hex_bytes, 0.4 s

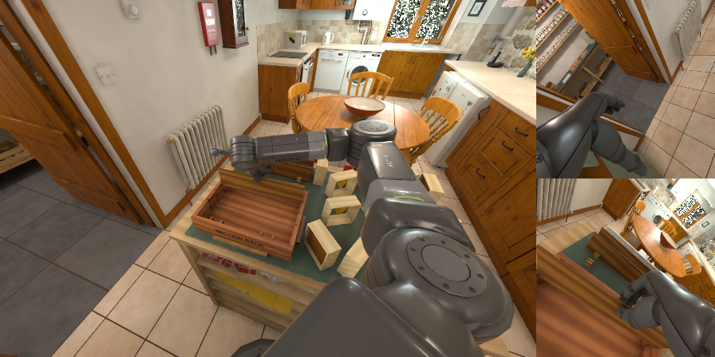R -34 462 521, 4 100 5, 31 -6 95, 0, tips 15 41 124, 23 55 126, 6 55 125, -10 40 59, -21 39 55. L -627 85 0, 1 100 0, 64 0 -77, 96, tips 15 12 123, 21 -106 124, 4 -106 125, -13 -107 122, -28 -104 102. Base. Head -40 41. Camera 616, 0 66 75, 100 0 0

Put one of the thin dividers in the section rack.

7F17F48567FC849804FFF800800800800800800800800800800800800800800800800800800800800800000800800800800800800800800800800800800800800800800800800800800
